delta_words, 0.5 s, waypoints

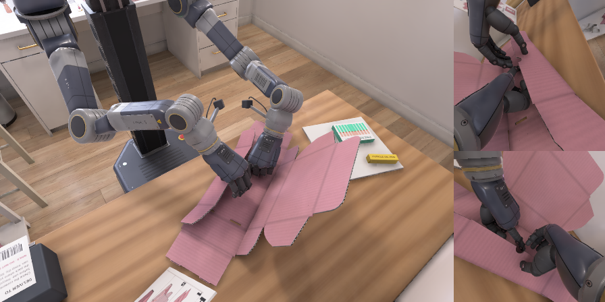R 29 596 384, 2 100 0, 88 -2 -48, 37, tips 15 20 125, 21 72 125, 4 72 125, -13 72 122, -28 74 109. L 102 656 458, 0 100 -1, 48 1 88, 0, tips 29 -78 84, 25 -144 95, 5 -40 65, -10 -38 58, -22 -38 55. Base. Camera 639, 2 77 63, 100 -2 0

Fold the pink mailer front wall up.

R right 3 down 9 near 4 tipaway 0 close 18t501516497i500500500m500499500l500500500 L right 8 down 9 near 2 tipaway 2 cw 5 tipright 1t502494503i509506507m501498499l501500500 B500500500
